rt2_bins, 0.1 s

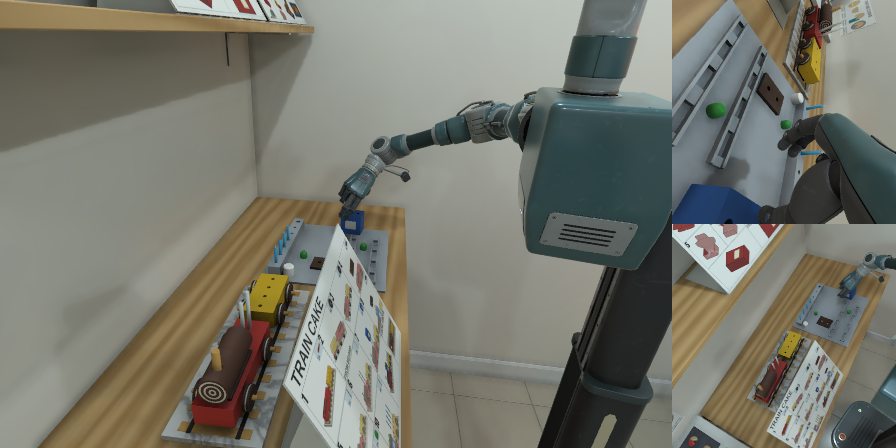R 535 -454 103, 46 1 -89, 2 100 2, 63, tips 15 8 124, 24 86 125, 6 86 126, -10 41 66, -22 39 59. Base. Camera 191 674 615, 29 -86 -43, -94 -33 3

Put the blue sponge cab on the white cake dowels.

0 128 117 126 126 125 133 87 128 128 128 128 128 128 128 128 128 128 128 128 128 128 128 128 128 128
